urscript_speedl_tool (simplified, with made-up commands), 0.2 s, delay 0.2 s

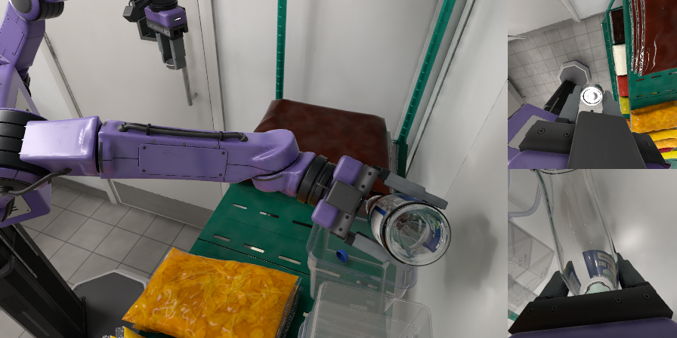R 196 345 256, 84 14 -52, 45 -72 53, 75. L -204 355 788, 0 100 0, 70 0 -72, 42. Camera 1649, -2 68 74, 100 2 0

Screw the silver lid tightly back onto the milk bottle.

right: speedl(in_tool([-0.001, -0.001, -0.003, 0.00, -0.04, 1.13]), a=5)
right: rq_move(79)
left: speedl(in_tool([0.000, 0.000, 0.000, 0.00, 0.00, 0.00]), a=5)
left: rq_move(169)
